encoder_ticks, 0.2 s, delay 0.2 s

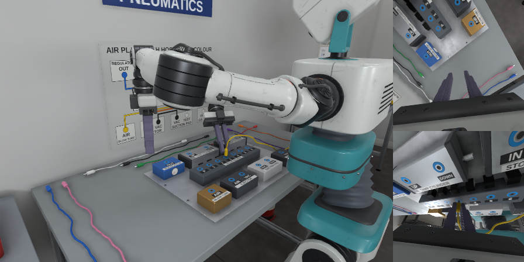R joints 77 3 -85 56 -58 92 -96, 391 86 69, -61 37 -70, -52 -85 0, 13. L joints 133 72 -126 101 -77 93 -95, 418 421 172, 0 0 -100, -87 50 0, 36. Torso joints 373. Base. Camera -167 799 462, 67 -66 -33, -70 -71 1
2923,2080,1087,2688,1383,3092,955,13,3565,2869,613,3197,1172,3107,971,36,373,0,0,2048

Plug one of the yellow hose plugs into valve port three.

2914,2076,1081,2680,1374,3086,947,0,3564,2868,613,3195,1172,3107,970,36,372,0,0,2048
